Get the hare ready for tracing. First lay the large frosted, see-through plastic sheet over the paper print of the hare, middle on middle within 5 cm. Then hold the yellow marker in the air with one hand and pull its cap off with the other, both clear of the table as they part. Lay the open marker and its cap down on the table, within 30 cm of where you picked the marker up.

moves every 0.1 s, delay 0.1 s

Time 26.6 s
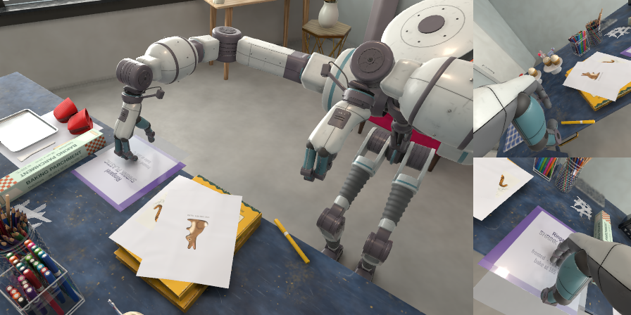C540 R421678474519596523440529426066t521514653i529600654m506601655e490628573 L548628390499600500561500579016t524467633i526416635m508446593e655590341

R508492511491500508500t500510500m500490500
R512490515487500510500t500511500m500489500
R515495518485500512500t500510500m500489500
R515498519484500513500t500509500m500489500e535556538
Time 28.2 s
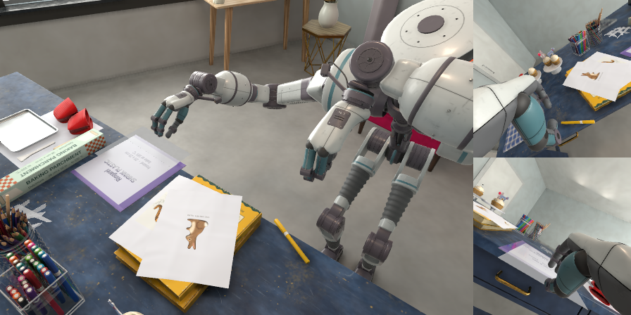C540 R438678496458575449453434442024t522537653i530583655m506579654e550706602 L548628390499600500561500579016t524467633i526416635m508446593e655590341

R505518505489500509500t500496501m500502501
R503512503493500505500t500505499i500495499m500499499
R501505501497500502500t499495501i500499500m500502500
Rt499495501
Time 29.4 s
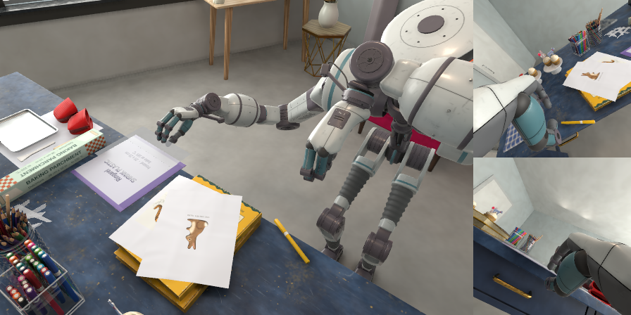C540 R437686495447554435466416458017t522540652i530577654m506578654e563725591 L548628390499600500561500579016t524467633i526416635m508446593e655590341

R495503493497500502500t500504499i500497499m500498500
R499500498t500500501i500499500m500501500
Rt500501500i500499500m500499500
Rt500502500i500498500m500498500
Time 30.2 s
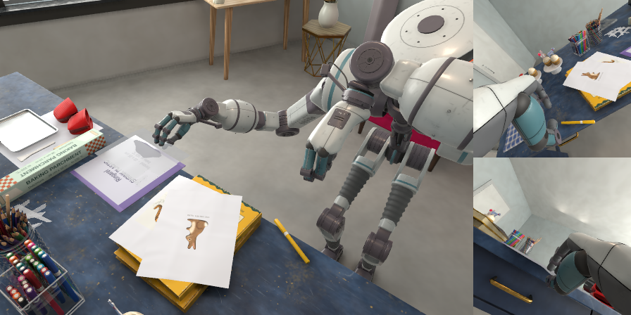C540 R436687493445550433468413461010t522544652i530573654m506575654e563729585 L548628390499600500561500579016t524467633i526416635m508446593e655590341

Rt500503500i500498500m500498500
Rt500504499i500497500m500497500
Rt500505498i500496499
Rt501506498i500494498m500495498
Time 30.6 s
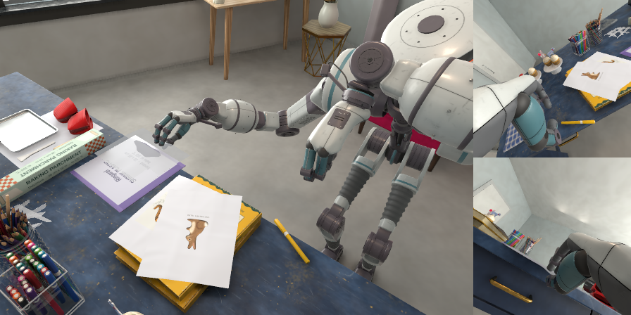C540 R436687493445550433468413461009t522545652i530573654m506575654e563730585 L548628390499600500561500579016t524467633i526416635m508446593e655590341

R499501500t501506498i500494498m500495498
R498495499i500494498m500495498
R497487497500499500500
R495472495500498500500
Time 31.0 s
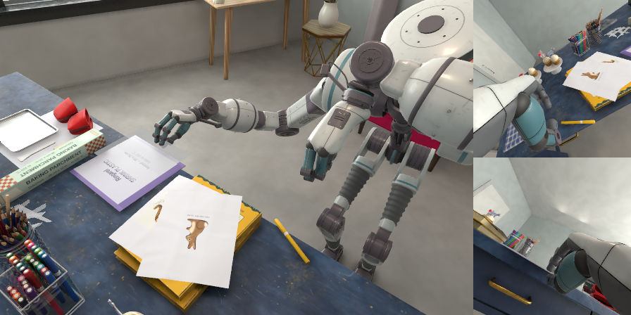C540 R435685492445550433469413462002t522548651i530570653m506572653e562729585 L548628390499600500561500579016t524467633i526416635m508446593e655590341

R493459493500498500500
R492448491500498501500e464470515
R491444489499497501500e461468512
R489443488499497501500t500503500e459468508
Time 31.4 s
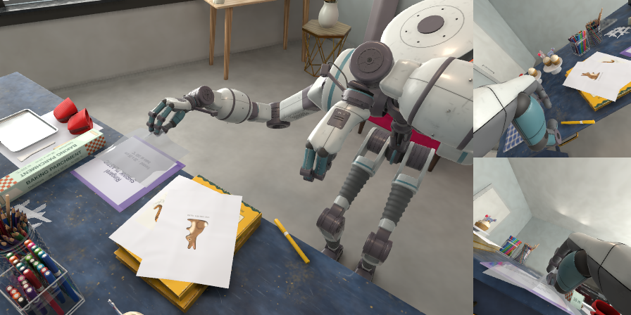C540 R433668489447549431470413461000t522550650i530568652m506570653e552721589 L548628390499600500561500579016t524467633i526416635m508446593e655590341

R487443487499498501500
R487444485499498501500
R487443484499498500500t500503499i500497500m500498500
R487444484499498501500
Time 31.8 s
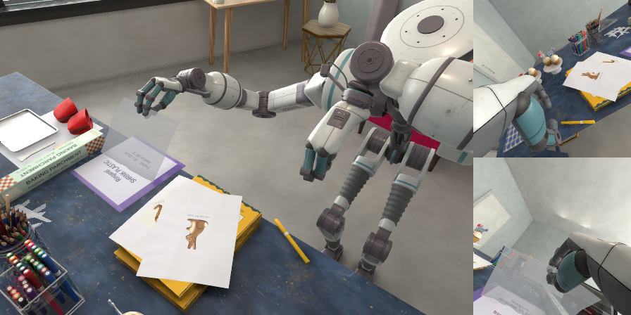C540 R428646483450548428472412461000t522550651i530568652m506570653e535708591 L548628390500600500561500579016t524467633i526416635m508446593e655590341

R489446483499498501500
R494455478499498501500t500504499i499496499m500498500
R502465471499497501500e475466499
R511478463t500505499e481472499
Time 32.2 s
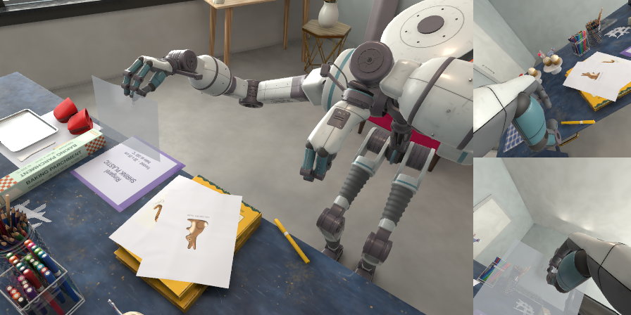C540 R424626475452548426474412460000t522550651i530567653m506569653e520693590 L548628390500600500561500579016t524467633i526416635m508446593e655590341

R519489456499498501500m500498499
R524497450499498501500i500496499m500497499
R526499448499497501500
R528500447499497501500t500506498i500495498
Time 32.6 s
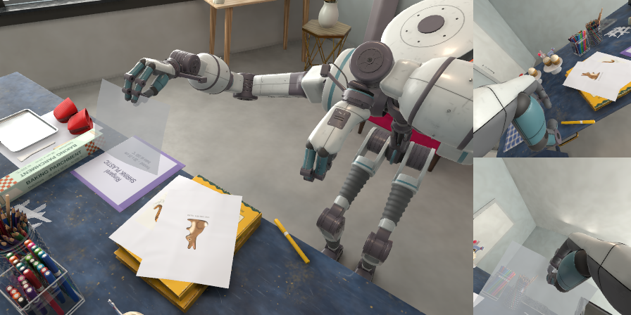C540 R432621457454546424476411460000t522550652i529567654m506568653e512683589 L548628390500600500561500579016t524467633i526416635m508446593e655590341

R528501448499497500500
R527500448499497500500
R526500450499497501500m501497499e479498472
R525500452e480500471
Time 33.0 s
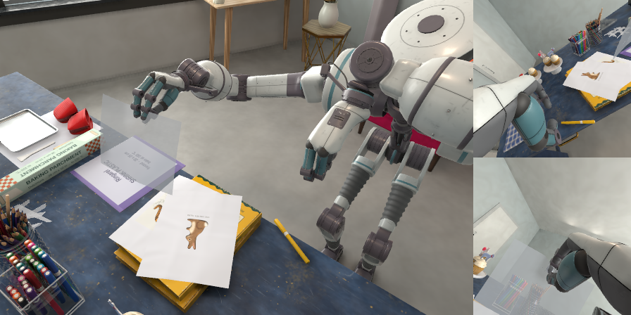C540 R443621436457546422478411460000t521550652i529567653m506568653e504680581 L548628390500600500561500579016t524467633i526416635m508446593e655590341

R524500455499498501500e481505468
R523500456499498500500e482510462
R523501455499497500500e484515457
R523501453499497500500
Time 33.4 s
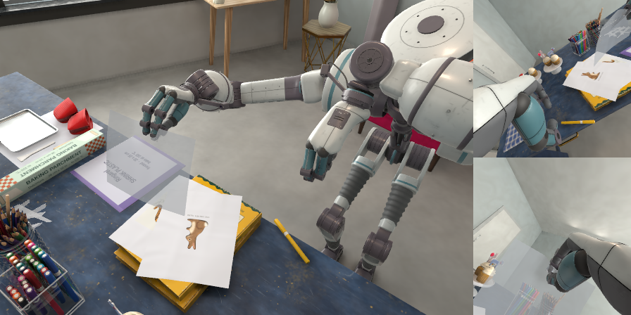C540 R452621417459544420479410461000t521550652i529567653m506568653e496682568 L548628390500600500561500579016t524467633i526416635m508446593e655590341

R525501450499497500500
R527501448499497501500
R528500446499497501500
R527500448499497501500
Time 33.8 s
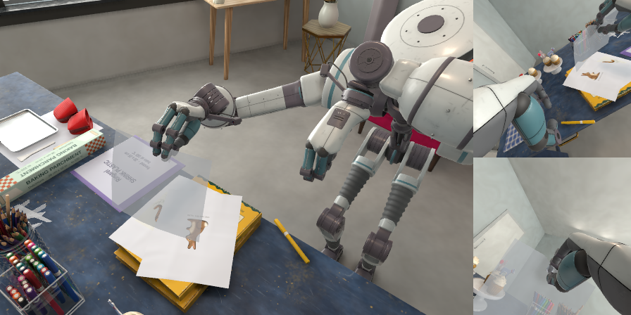C540 R463621397461543419482410461000t521550652i529567653m506568653e491689547 L548628390500600500561500579016t524467633i526416635m508446593e655590341

R524500454499497500500
R519500464
R512500477500498500500
R507500487
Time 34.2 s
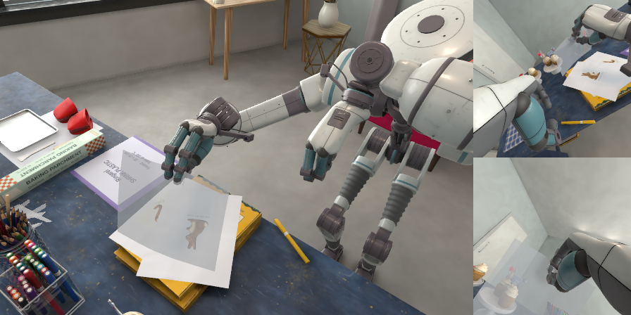C540 R471621380464543417483410461000t521550652i529567653m506568653e490696524 L548628390500600500561500579016t524467633i526416635m508446593e655590341

hold
R501500499t501506499i500496499m500497498
hold
hold
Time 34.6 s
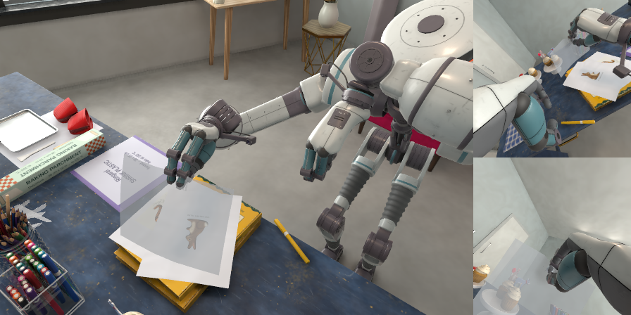C540 R473621378465543417483410461000t522550652i529567654m506567653e490697520 L548628390500600500561500579016t524467633i526416635m508446593e655590341

R501506502
R502513504
R503524508t501507498i500494498m500496499
R504532512501500500500
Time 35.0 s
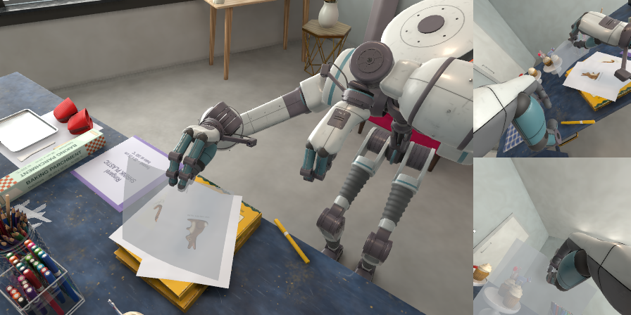C540 R473625379465543417483410461000t522550652i529567654m506567653e491698522 L548628390499600500561500579016t524467633i526416635m508446593e655590341

R507539518502500499500
R510539523503500499500e514513538
R512539528504500498500
R513538531505500498500
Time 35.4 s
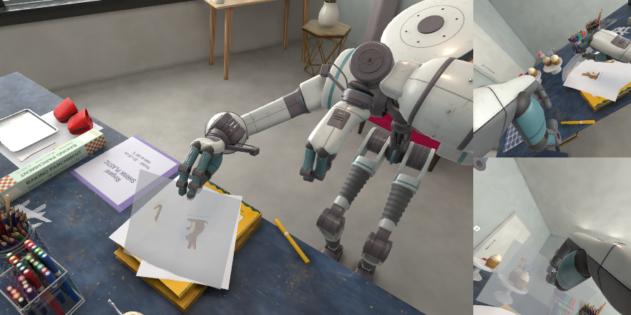C540 R476640387465545418482411458000t522550653i530567654m506566653e497705533 L548628390499600500561500579016t524467633i526416635m508446593e655590341

R513540529506500497500
R511542525507500497500
R508541520507500497500
R506538515506500498500
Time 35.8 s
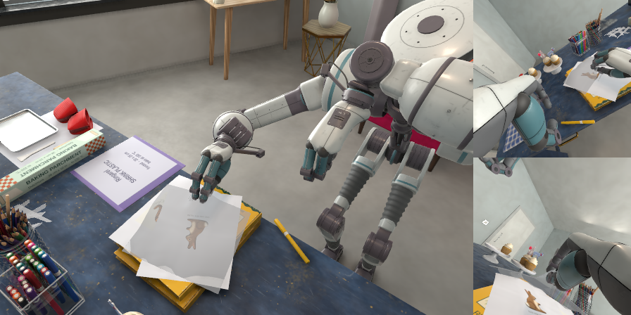C540 R481656398467553422479415452000t522550653i530567654m506566653e504707551 L548628390499600500561500579016t524467633i526416635m508446593e655590341

R504529509504500498500
R503521505
R501511502
R500506501501500500500
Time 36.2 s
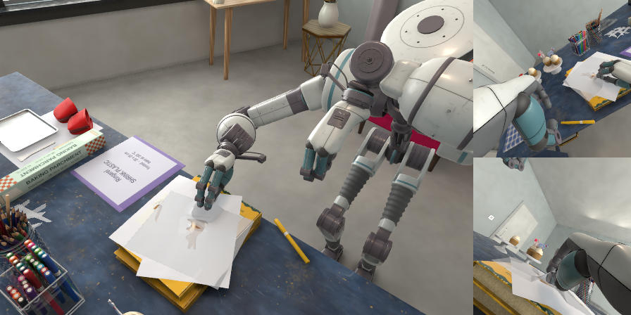C540 R483667402468557424478418448000t522549653i530567654m506566653e509709559 L548628390499600500561500579016t524467633i526416635m508446593e655590341

hold
hold
hold
hold
hold
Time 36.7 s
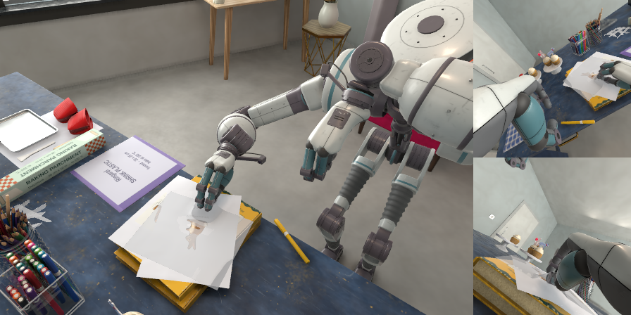C540 R483668402468557425478418447000t522549653i530567654m506566653e509709559 L548628390499600500561500579016t524467633i526416635m508446593e655590341

hold
Rt500503499i500498499m500499499
Rt500499500i500501500m500501500
hold
Rt500499500i500501500m500501500
Ri500501500m500501500
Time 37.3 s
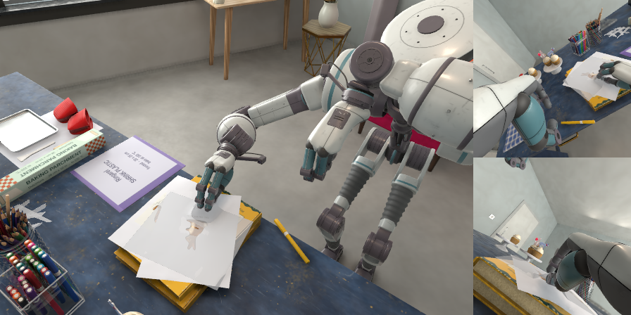C540 R483668402468557425478418447000t522548653i530568654m506567653e509709559 L548628390499600500561500579016t524467633i526416635m508446593e655590341

Rt500498500i500502500m500502500
Rt500494500i500506500m500506500
Rt500490500i500510500m500510501
Rt500490500i500510500m500511501
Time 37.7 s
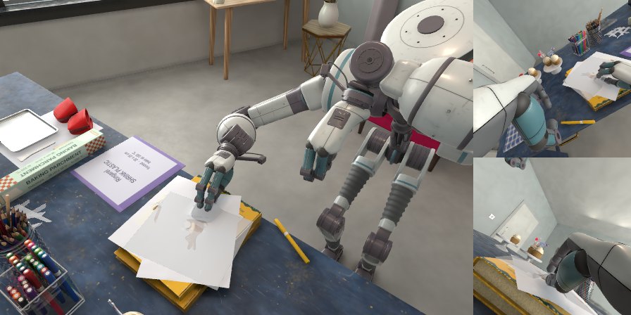C540 R483668402468557425478418447007t522544653i530572654m506571653e509709559 L548628390499600500561500579016t524467633i526416635m508446593e655590341

Rt500493500i500507501
Rt500494501
Rt500493501
R501500501t500493501
R501500503t500492502
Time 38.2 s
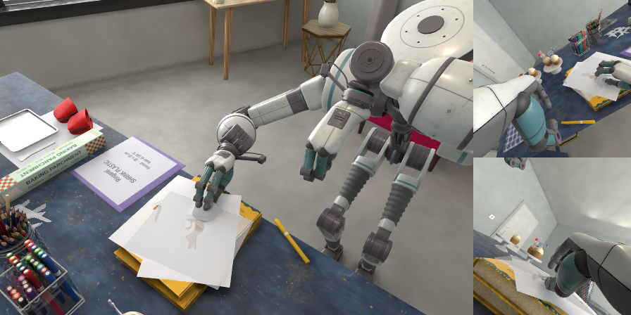C540 R483667402468557425478418447021t522539652i530581655m506581654e509709559 L548628390499600500561500579016t524467633i526416635m508446593e655590341

R503498508t499492502
R506496514t499492502
R508492519502500499500
R509486521504500498500
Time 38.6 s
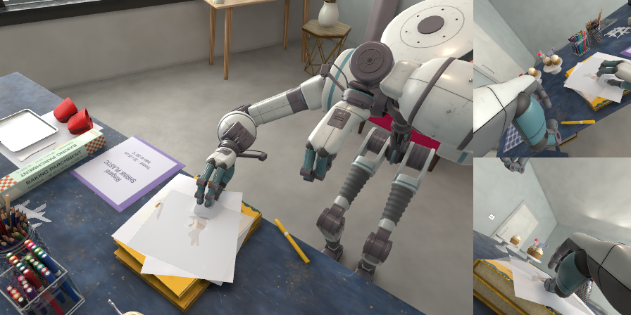C540 R484666405468557425478418447026t521534654i530581655m506581654e510708562 L548628390499600500561500579016t524467633i526416635m508446593e655590341

R507477518507500497500t500499500
R505471513510500496500t501503499
R503473507510500496500t501504499e470441507
R501481504508501497500t500504499
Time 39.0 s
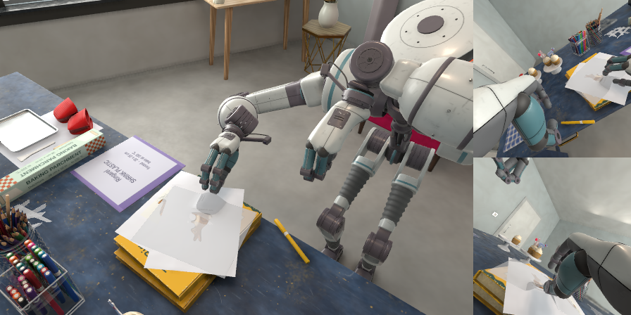C540 R487659412470565430475424441029t521531654i530581655m506581654e503693569 L548628390499600500561500579016t524467633i526416635m508446593e655590341

R500490502504500498500
R500496501502500499500t500501500
hold
R500500500
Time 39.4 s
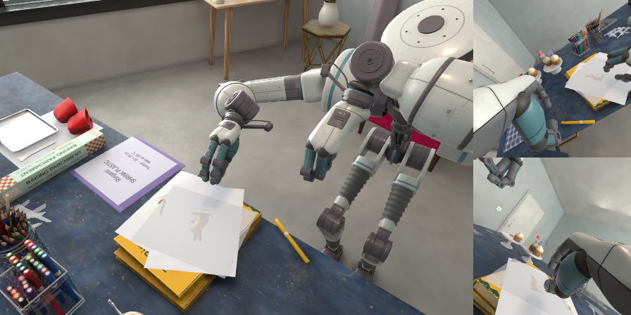C540 R488654413472571435472429435026t521534653i530581655m506581654e497681570 L548628390500600500561500579016t524467633i526416635m508446593e655590341

hold
Ri500501500
Rt500493501i499510502m500494496
Rt500477503i497527503m501479479
Rt500462501i494540500m502474458
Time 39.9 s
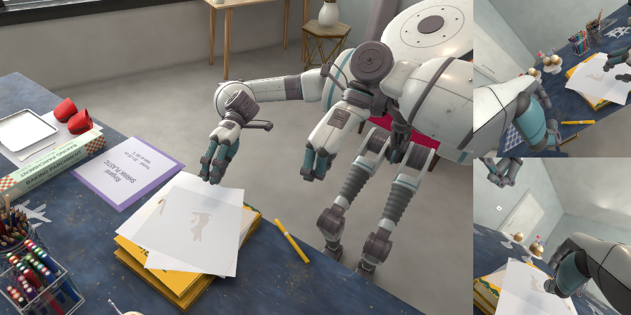C540 R488654413472571435472429435030t521531654i529587656m506577651e497681570 L548628390499600500561500579016t524467633i526416635m508446593e655590341

Rt500460497i493537496m502482450
Rm501495467
Rm501499485
Rm500500493
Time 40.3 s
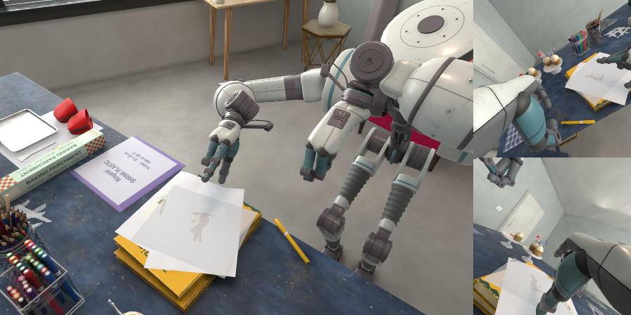C540 R488654413472571435472429435081t521489653i522626654m508554599e497681570 L548628390499600500561500579016t524467633i526416635m508446593e655590341

Rm500500494
hold
hold
R502500492499499499500t501505501i500498500 L499508498501502501500
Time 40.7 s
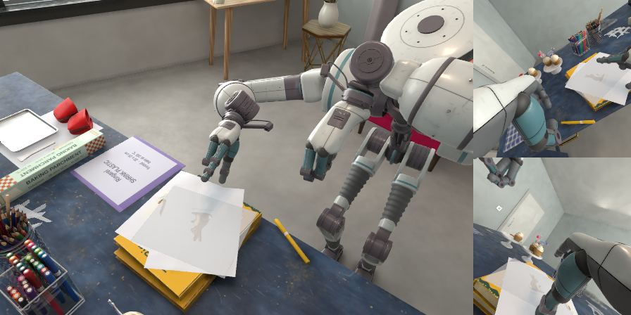C540 R488654413472571435472429435084t521487652i522627654m508554593e497681570 L548628390499600500561500579016t524467633i526416635m508446593e655590341

R505501483499499498500t500509501i499495501 L497517495502504501500
R508502469499498497500t500511501i499492501e491524460 L495531489503508502500
R511502458499496496500t500511500i500493499e490531446 L492541485504510503500
R515502450498495495500t500511500i500495498e491532436 L491550483505512504500
